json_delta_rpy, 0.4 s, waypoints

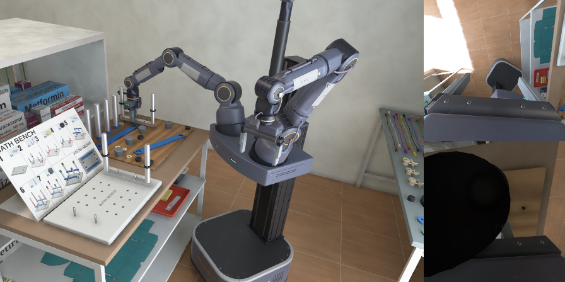R 371 -684 755, 0 0 -100, -78 -63 0, 24. L 299 346 1066, 0 0 -100, 43 -90 0, 110. Base. Camera 955 1071 1618, -48 -74 -47, -86 50 8

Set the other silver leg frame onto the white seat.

{"right": {"position": {"x": 21.1, "y": 101.2, "z": 115.3}, "rotation": {"roll": -0.2, "pitch": -0.1, "yaw": -1.1}, "grip": 0.00}, "left": {"position": {"x": -0.2, "y": 0.8, "z": -0.3}, "rotation": {"roll": -0.1, "pitch": 0.0, "yaw": 0.0}}}
